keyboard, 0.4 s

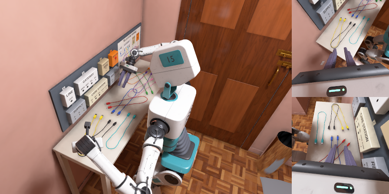R -126 948 1205, -34 78 -53, -83 1 55, 31. L -232 886 618, -15 81 57, 97 -1 26, 31. Base. Camera 1117, 4 66 75, 100 -6 0

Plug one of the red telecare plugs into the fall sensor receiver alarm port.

R> a28 f36 s8 k4 e15 j4
